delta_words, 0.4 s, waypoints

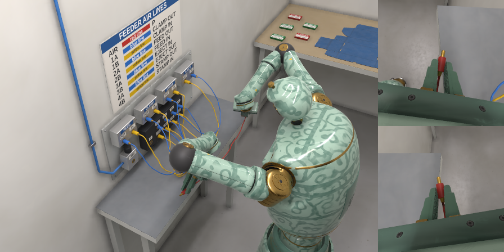R 251 1229 1511, 18 78 60, 96 -1 -27, 13. L -42 1224 1026, -44 79 -43, -70 0 71, 13. Base. Camera 1311, -2 66 75, 100 3 0

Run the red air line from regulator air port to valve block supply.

R left 55 up 105 near 26 tipnear 9 ccw 23 tipleft 2 close 13 L left 32 up 104 away 9 tipaway 7 cw 24 tipright 7 close 13 B500500500
